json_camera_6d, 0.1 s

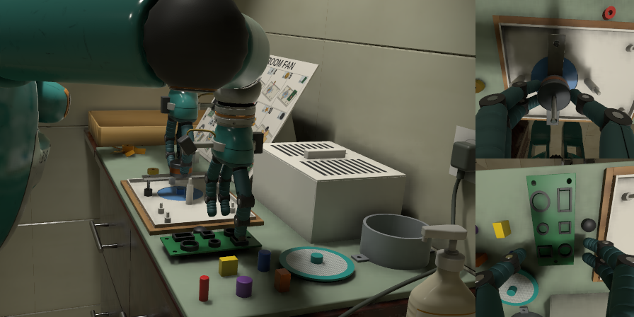R -13 90 840, -6 97 25, -36 -26 90, 78, tips 0 -48 145, 12 47 147, -12 47 147. L -111 11 1066, -6 97 25, 35 26 -90, 35, tips 0 27 145, 12 -26 146, -12 -25 146. Base. Camera 362, 6 -97 -25
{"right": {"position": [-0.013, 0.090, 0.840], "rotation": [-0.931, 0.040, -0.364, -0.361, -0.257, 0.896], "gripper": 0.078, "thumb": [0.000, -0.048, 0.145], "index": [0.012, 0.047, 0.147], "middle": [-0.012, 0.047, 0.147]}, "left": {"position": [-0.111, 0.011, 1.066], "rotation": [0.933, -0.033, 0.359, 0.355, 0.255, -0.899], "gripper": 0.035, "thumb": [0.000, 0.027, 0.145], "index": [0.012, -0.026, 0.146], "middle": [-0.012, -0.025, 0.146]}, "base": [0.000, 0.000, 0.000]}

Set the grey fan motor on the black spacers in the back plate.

{"right": {"position": [-0.013, 0.090, 0.839], "rotation": [-0.931, 0.040, -0.364, -0.361, -0.257, 0.896], "gripper": 0.078, "thumb": [0.000, -0.049, 0.145], "index": [0.012, 0.047, 0.147], "middle": [-0.012, 0.047, 0.147]}, "left": {"position": [-0.111, 0.014, 1.067], "rotation": [0.933, -0.032, 0.359, 0.355, 0.255, -0.899], "gripper": 0.021, "thumb": [0.000, 0.012, 0.141], "index": [0.012, -0.014, 0.143], "middle": [-0.012, -0.014, 0.144]}, "base": [0.000, 0.000, 0.000]}
